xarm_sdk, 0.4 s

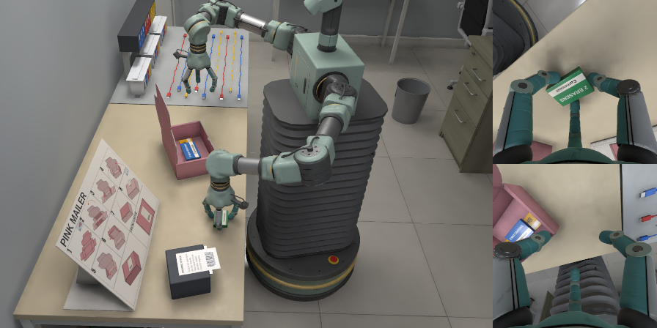R 460 -158 195, 0 0 -100, -87 -49 0, 84, tips 0 -50 147, 43 25 147, -43 25 147. L 465 390 15, 0 0 -100, 27 96 0, 51, tips 0 31 147, 29 -17 147, -31 -18 147. Base. Camera 620 1412 1105, -17 -75 -64, -98 20 3
right.set_servo_cartesian([460.5, -157.8, 194.5, 180.0, 0.0, -60.7])
right.set_gripper_position(503)
right.move_thumb(0.0, -50.1, 146.7)
right.move_index(43.1, 25.1, 146.9)
right.move_middle(-43.2, 25.2, 147.0)
left.set_servo_cartesian([464.8, 390.0, 14.9, -179.8, -0.1, 164.6])
left.set_gripper_position(306)
left.move_thumb(0.0, 31.1, 146.7)
left.move_index(29.5, -16.9, 146.7)
left.move_middle(-31.1, -17.7, 146.6)
base.move(0.0, 0.0, 0.0)

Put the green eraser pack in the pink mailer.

right.set_servo_cartesian([460.5, -157.6, 194.5, 180.0, 0.0, -60.7])
right.move_thumb(0.0, -50.0, 146.7)
right.move_index(43.5, 25.7, 146.5)
right.move_middle(-43.6, 26.1, 146.4)
left.set_servo_cartesian([464.8, 390.5, 13.7, -179.8, -0.2, 164.6])
left.set_gripper_position(192)
left.move_thumb(0.0, 21.0, 143.6)
left.move_index(16.0, -9.6, 141.9)
left.move_middle(-18.4, -11.4, 143.0)
